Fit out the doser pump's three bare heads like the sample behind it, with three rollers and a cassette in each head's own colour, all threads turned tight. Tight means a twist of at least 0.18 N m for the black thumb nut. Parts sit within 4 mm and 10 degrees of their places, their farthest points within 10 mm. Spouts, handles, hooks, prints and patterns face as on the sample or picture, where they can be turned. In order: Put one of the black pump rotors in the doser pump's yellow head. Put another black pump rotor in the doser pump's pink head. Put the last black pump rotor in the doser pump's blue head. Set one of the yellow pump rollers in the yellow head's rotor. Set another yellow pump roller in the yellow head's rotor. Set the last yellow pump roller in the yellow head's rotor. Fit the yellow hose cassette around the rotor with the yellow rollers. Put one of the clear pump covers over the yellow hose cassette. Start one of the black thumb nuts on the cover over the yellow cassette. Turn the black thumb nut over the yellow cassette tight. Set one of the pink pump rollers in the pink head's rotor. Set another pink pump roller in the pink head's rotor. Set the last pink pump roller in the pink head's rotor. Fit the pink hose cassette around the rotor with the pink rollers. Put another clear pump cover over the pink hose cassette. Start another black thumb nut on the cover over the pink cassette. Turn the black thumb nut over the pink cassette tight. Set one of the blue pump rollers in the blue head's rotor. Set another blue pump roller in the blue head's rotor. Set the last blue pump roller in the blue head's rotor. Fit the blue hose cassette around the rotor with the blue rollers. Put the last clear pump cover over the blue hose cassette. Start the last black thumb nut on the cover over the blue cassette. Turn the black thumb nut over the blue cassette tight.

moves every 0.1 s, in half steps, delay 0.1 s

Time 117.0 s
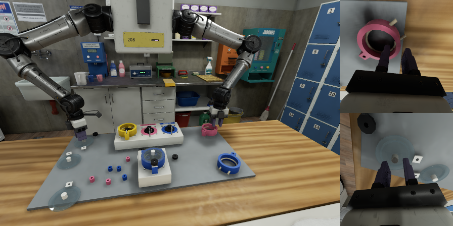C525 R391615416500600500569500428030e332514430 L570614450500600500600500502029e611508489

hold
L500500500
hold
R498508502
R498516502500498500500
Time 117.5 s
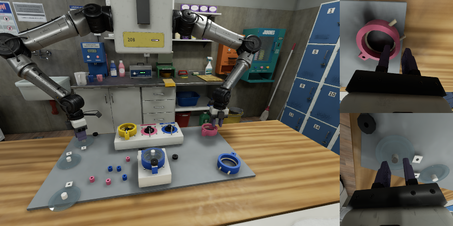C525 R391616416500600500569500428030e332514430 L570614450500600500600500502029e611508489

R498520502
R498520500
R498520500
R500518500
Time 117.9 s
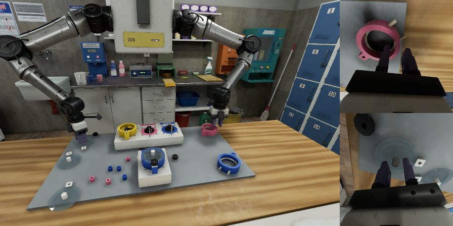C525 R390621416500600500570500429030e334516430 L570614450500600500600500502029e611508489

R500512500
hold
hold
R500500500500500500470
hold
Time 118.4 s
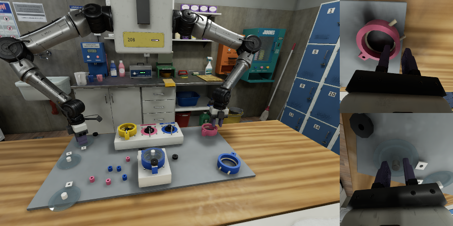C525 R390622416500600500570500429030e334517430 L570614450500600500600500502029e611508489

hold
hold
hold
hold
hold
